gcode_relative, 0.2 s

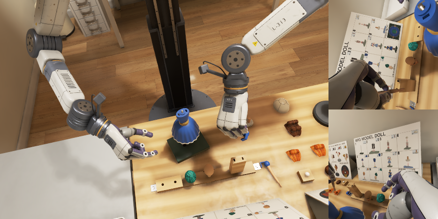R 506 -142 192, -7 82 -57, 100 9 0, 29, tips 15 16 124, 15 77 125, 6 44 74, -10 40 66, -21 40 59. L 535 108 198, 21 30 -93, -75 66 5, 0, tips 15 -36 124, 17 -53 126, 7 -45 63, -10 -43 56, -22 -42 51. Base. Camera 855 -56 861, -57 -3 -82, 16 97 -15

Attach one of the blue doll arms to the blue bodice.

T1 G91 G1 X0.0 Y0.0 Z0.0 A0.0 B0.0 C0.0 S28.5
T2 G91 G1 X-21.0 Y-14.7 Z11.7 A4.8 B-3.3 C-6.0 S0.0
